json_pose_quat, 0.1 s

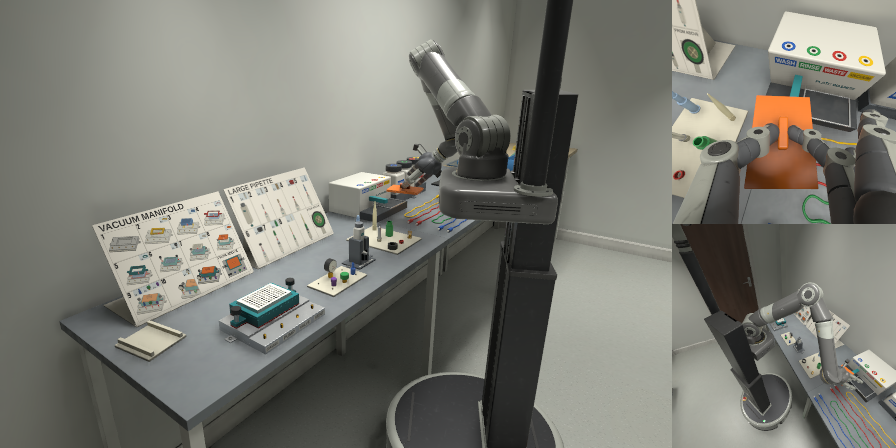R 301 -558 982, 69 -18 -71, -24 -97 0, 8, tips 0 -18 175, 30 106 171, 0 14 178, -30 100 174. Base. Camera 171 1300 1467, 22 -91 -34, -97 -23 -1
{"arm": {"position": [0.301, -0.558, 0.982], "rotation": [0.049, 0.917, -0.112, 0.380], "gripper": 0.008, "thumb": [0.000, -0.018, 0.175], "index": [0.030, 0.106, 0.171], "middle": [0.000, 0.014, 0.178], "ring": [-0.030, 0.100, 0.174]}, "base": [0.000, 0.000, 0.000]}

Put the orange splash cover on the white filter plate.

{"arm": {"position": [0.339, -0.508, 1.004], "rotation": [0.030, 0.920, -0.068, 0.384], "gripper": 0.000, "thumb": [0.000, -0.005, 0.170], "index": [0.030, 0.108, 0.171], "middle": [0.000, -0.006, 0.168], "ring": [-0.030, 0.100, 0.175]}}
